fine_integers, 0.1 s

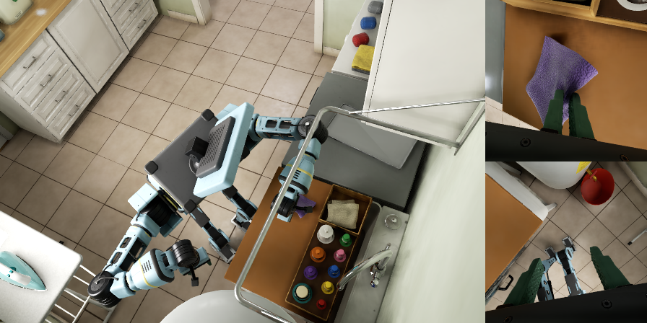R 341 -281 166, 1 0 -100, -31 -95 -1, 66. L 437 149 105, -10 34 -94, 27 -90 -35, 10. Base. Camera 862 -259 1596, -43 25 -87, 71 68 -16
34125,-28120,16581,-30977,4934,-76,6608,43716,14905,10521,-27550,-4116,704,951,0,0,0

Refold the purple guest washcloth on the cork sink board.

34125,-28108,16589,-30971,4933,-76,6608,44221,13146,9410,-27305,-4092,678,727,1,3,0
